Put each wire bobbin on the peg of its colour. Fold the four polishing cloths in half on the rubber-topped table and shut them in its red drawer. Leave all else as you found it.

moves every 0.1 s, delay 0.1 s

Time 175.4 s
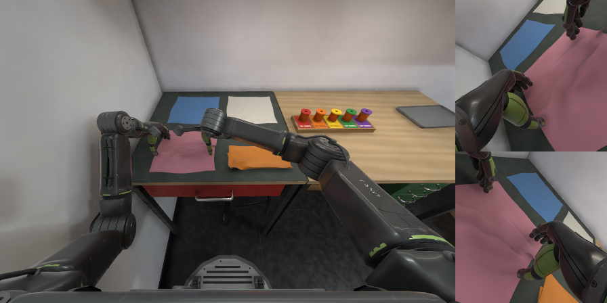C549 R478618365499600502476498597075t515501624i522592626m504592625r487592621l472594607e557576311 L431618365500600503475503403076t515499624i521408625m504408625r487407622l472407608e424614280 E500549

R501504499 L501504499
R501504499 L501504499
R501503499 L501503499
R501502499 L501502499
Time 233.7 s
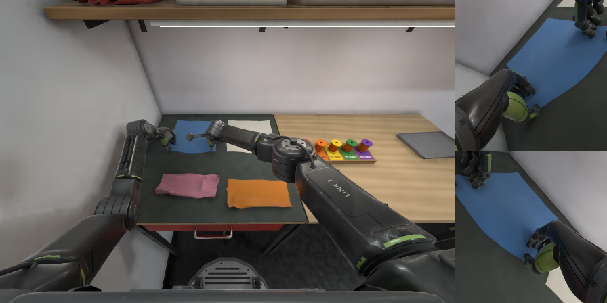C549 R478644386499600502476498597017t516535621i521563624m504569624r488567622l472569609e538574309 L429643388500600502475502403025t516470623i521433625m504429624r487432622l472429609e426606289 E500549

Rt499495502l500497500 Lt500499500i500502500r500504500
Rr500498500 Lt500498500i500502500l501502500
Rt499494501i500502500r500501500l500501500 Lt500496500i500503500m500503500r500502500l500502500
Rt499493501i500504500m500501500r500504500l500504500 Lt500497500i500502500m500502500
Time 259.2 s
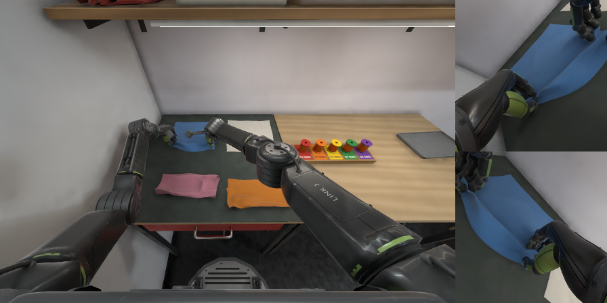C549 R476644391499600504476495597018t515530623i520558624m504568624r488563621l473565609e528575307 L429643393502600506475506403001t517458622i521443625m504441625r487446622l473445609e427604292 E500549

R502501499t501509498i500498500m500498500r500497500l500498500
Rt501507499i500497500m500497500r500497500l500497500
Rt500505499i500496500m500497500r500497500l500497500
Rm500497500r500497500l500497500
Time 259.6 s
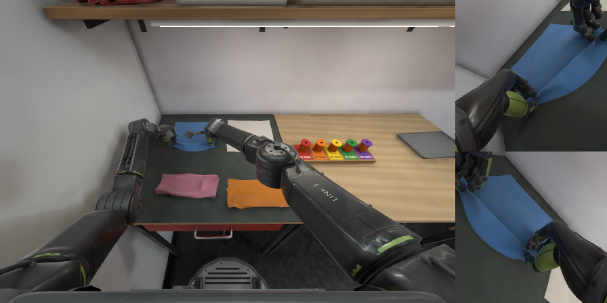C549 R477644391499600505476495597009t516537622i520556624m504566625r488560621l473563609e528575306 L429643392502600506475506403001t517458622i521443625m504442625r487447622l473445609e427604292 E500549

Rt500502500i500498500r500497500l500497500
Rt500504499i500497499m500498500
Rt500503499m500498500r500498500l500498500
Rt500507498i500496499m500497500r500498500l500498500
Rt501508498i500495499
hold
Rt501509497i500494498m500498499r500499500l500499500
Rr500498500l500498500
hold
Ri500494498
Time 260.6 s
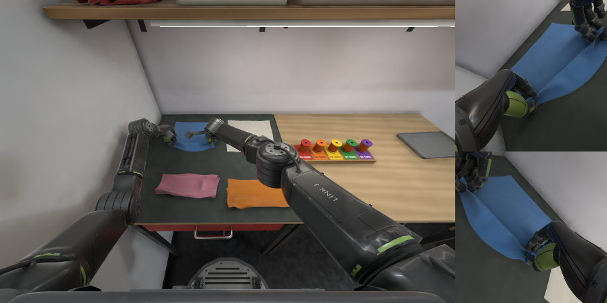C549 R476644391498600505476495597005t516537623i521555625m504560624r488555622l473556609e528575306 L429643392502600506475506403001t517458622i521443625m504441625r487447622l473445609e427604292 E500549

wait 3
Rm500498500
R502500498 L501498499
R502499498 L501497499
R502497497t500509497i499493498r500499500 L500495498
R502496497 L500493498
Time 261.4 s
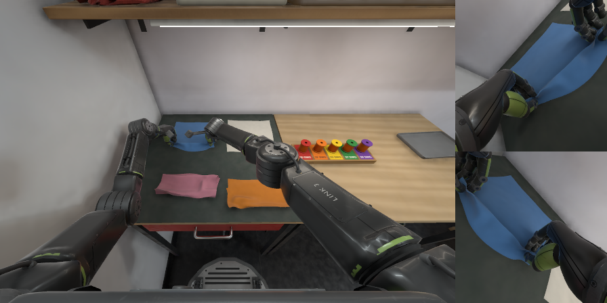C549 R477644391498600505476495597004t516538623i521555625m504559624r488554622l473556609e528575306 L430643392502600506475506403001t517458622i521443625m504441625r487447622l473445609e427604292 E500549

R502494497 L501492498
R501493496t500508498l500499500 L501491498
R502493497 L501491497501500500500
R502493497 L501491495502500500500
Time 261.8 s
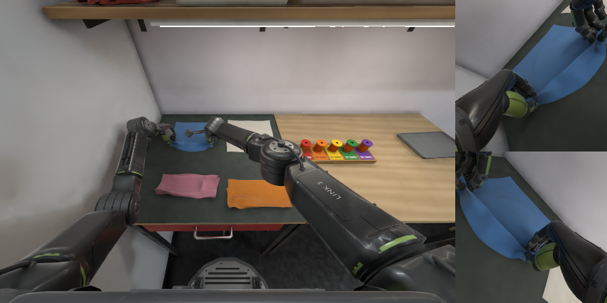C549 R477643391499600505476495597002t516539622i520554625m504559624r488553622l473556609e531574307 L429641392502600506475506403001t517458622i521443625m504442625r488447622l473445609e427604291 E500549

R502493496t501508497i500492497m500498499r500499500 L501490493502500500500
R502491494502500500500l500499500 L501489492502500500500
R502490493503500501500 L500488492503500499500
R502489492503500501500t501508497m500498500e517500504 L500488492503500499500
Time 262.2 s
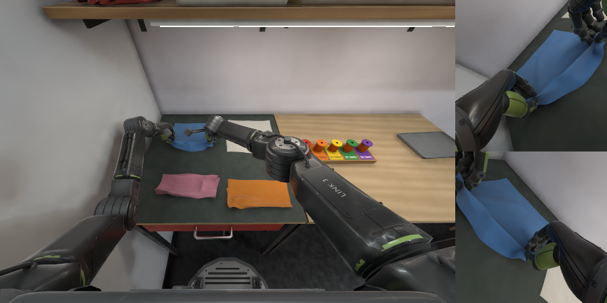C549 R477640390499600506476494597002t516540622i521555625m504559624r488553622l473555609e535572309 L430637389502600509475509404001t517458622i521443625m504442625r488447622l473445609e426607288 E500549

R502488492503500501500e516501503 L501488492503500499500
R502488492503500501500e513499503 L501489493
R502487492503500501500 L500491494502500500500
R502489492503500501500t501509497 L500493496
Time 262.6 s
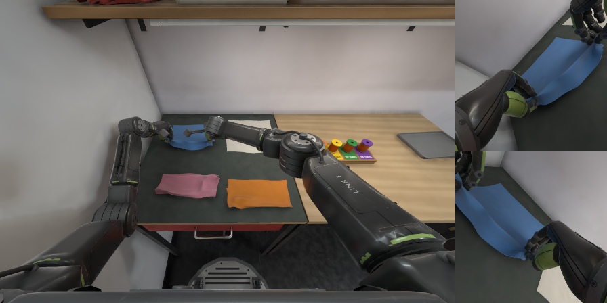C549 R477635387497599511476489596001t516540622i521555625m504558624r488552622l473554609e543571311 L429632387503599513475513404001t517458622i521443625m504442625r488447622l473445609e425609285 E500549

R502491493503500501500e508494503 L501496497
R502493495r500499500
R502496497
R501498498i499491497
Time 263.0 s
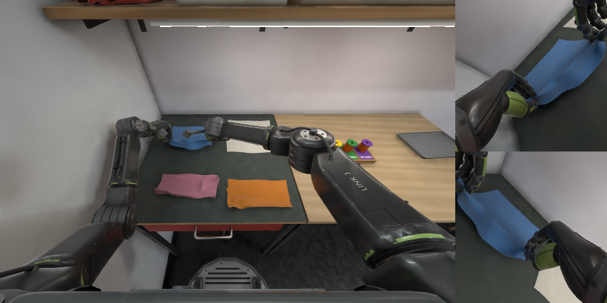C549 R477632385496599515476484596001t516540622i521555625m504558624r488552622l473554609e548569312 L429631386503599514475515404001t517458622i521443625m504442625r488447622l473445609e424610285 E500549

hold
hold
Rm500498499l500499500
L501498498501500500500
R502498497 L501497497
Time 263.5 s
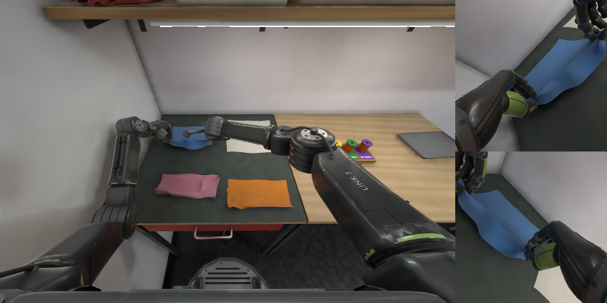C549 R477631385496599515476485596001t515540623i521554625m504558624r488551622l472554609e548569312 L429631386503599514475515404001t517458622i521443625m504442625r488447622l473445609e424610285 E500549

R502496494501500500500m500499500 L501496495501500500500
R502493489503500501500 L501494489502500499500
R502491484503500501500 L501491483503500499500
R502489481504500501500 L501489480503500499500
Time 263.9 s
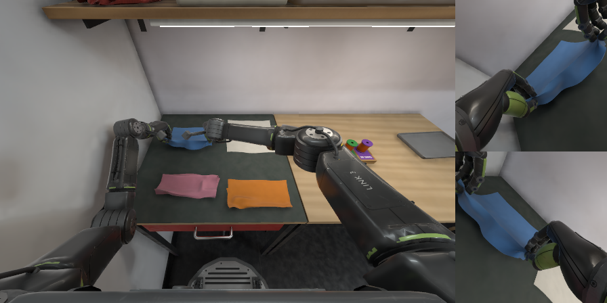C549 R478630382495598517476482596001t515540623i521554625m504557624r488551622l472553609e551568312 L429629382504598517475517405001t517458622i521443625m504442625r488447622l473445609e424612282 E500549

R502488480504500501500 L500488479504500499500
R502489479504500501500 L501488478504500499500
R502490478503500501500 L501489477503500499500
R502492476502500500500 L501492475503500499500
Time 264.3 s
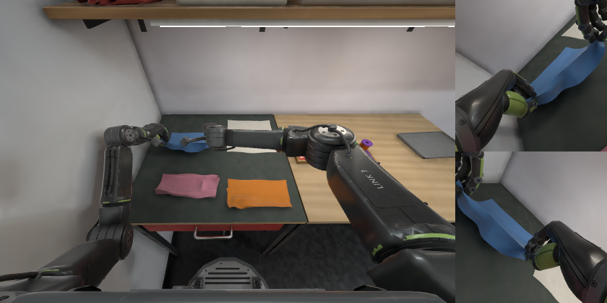C549 R478625373494597523477476594001t515540623i521554625m504557624r488551622l472553609e557567313 L429624374506597523476524406001t517458622i521443625m504442625r488447622l473445609e422617274 E500549

R502495474502500500500 L501494474
R502496473502500500500 L501495473501501500500
R502497473502500500500 L501496473501500500500
R502497472 L502497473502500500500e502509479
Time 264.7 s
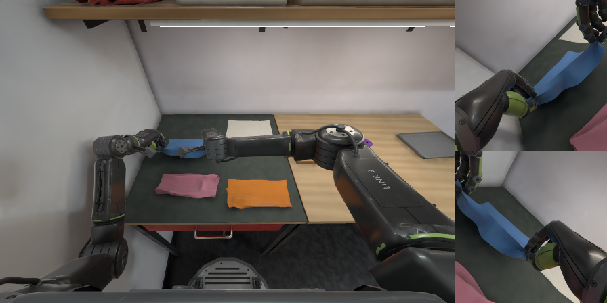C549 R478623362493596527477472593001t515540623i521555625m504557624r488551622l472553609e562567313 L429622362506596526476527407001t517458622i521443625m504442625r488447622l473445609e421621265 E500549

R502497473501500501500 L502496473e502508479
R502497475 L502496474501500499500
R502497478501500500500 L501497478501500499500
R501498485 L501498485
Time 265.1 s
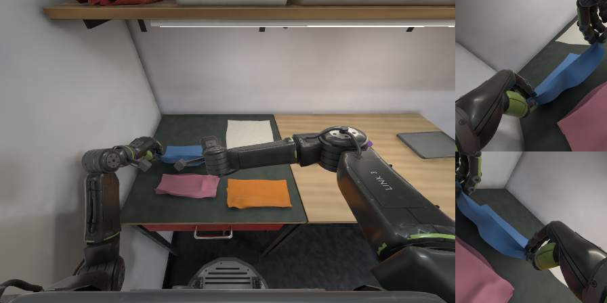C549 R479622351492596529477470593000t515540623i521555625m504557624r488551622l472553609e564568312 L430621352507596529476530407001t517458622i521443625m504442625r488447622l473445609e421624255 E500549

R501499491 L500498492
hold
L501499499
hold
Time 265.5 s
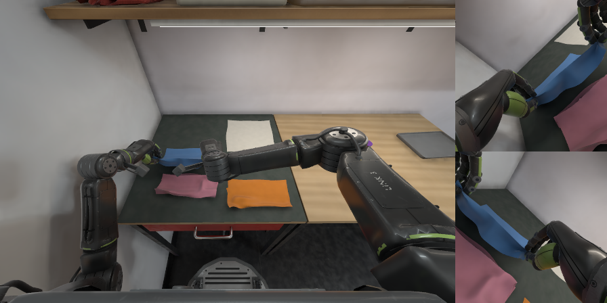C549 R479622348493595529477470593000t515540623i521555625m504557624r488551622l472553609e564568312 L429621349507596529476530407001t517458622i521443625m504442625r488447622l473445609e421625252 E500549

hold
R501498500 L501498500
R501498502 L501498502
R501499507499500500500 L501498506499500501500
R501499511497500500500 L501499510497500501500
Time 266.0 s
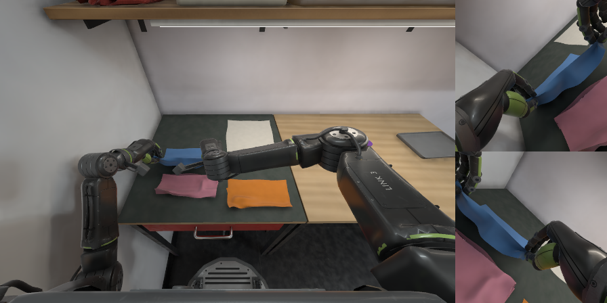C549 R479622349493595529477470593000t515540623i521555625m504557624r488551622l472553609e564568312 L430621349507596529476530407001t517458622i521443625m504442625r488447622l473445609e421625252 E500549

R501499514497500499500 L500500513497500501500
R501500514497500499500 L500500514497500501500
R501501514496500499500 L501501514496500501500
R501503513495500499500 L501503513495500501500
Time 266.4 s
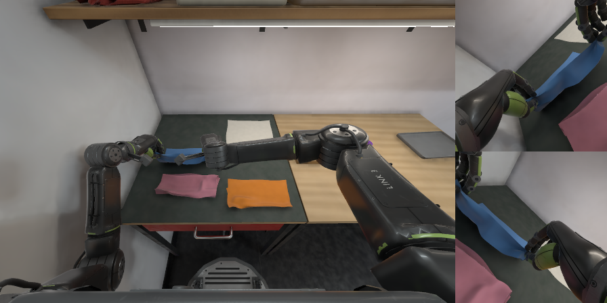C549 R479622356494597524477476594000t515540623i521555625m504556624r488551622l472553609e563566312 L430621356506597523476524406001t517458622i521443625m504442625r488447622l473445609e420623259 E500549

R501504513494500499500 L501504512494500502500
R501505513494500499500 L501505512494500502500
R501506513494500498500 L501506512494500502500
R501506513494500498500 L501506511494500502500
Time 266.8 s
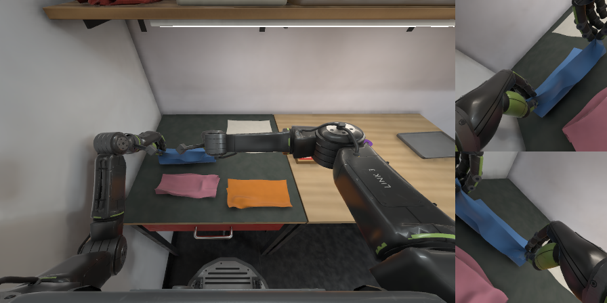C549 R479625362496599514477485596000t515540623i521555625m504556624r488551622l472553609e561565313 L430624361504599514475514404001t517458622i521443625m504442625r488447622l473445609e420620267 E500549

R502506513494500499500 L500506512494500502500
R502508512494500499500 L500507512494500502500
R501509512494500499500 L501508512494500502500
R501509513494500499500 L501509512494500502500t499492497
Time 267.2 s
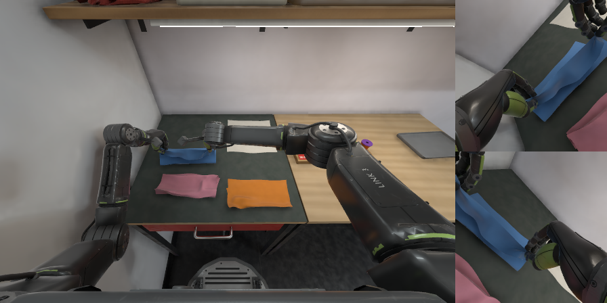C549 R479629367499600504476495597000t515540623i521555625m504556624r488551622l472553609e557565313 L430628366501600504475504403001t517458622i521443625m504442625r488447622l473445609e420616274 E500549

R501509513494500498500 L501509512495499502500
R502509512495500498500 L501509511495499501500
R502509510495500499500 L500509510495500501500
R501510509495500499500 L501508510496500502500
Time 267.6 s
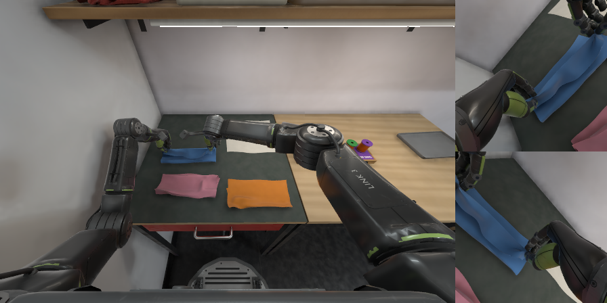C549 R479633372501600496476504597000t515540623i521555625m504556624r488551622l472553609e551567313 L430632371499600496475496403001t517458622i521443625m504442625r488447622l473445609e422612280 E500549

R502509509496500499500 L501508508496500502500
R502507508497500499500 L500507506497500501500
R502505504 L501504504498500500500
R502502501 L501501502
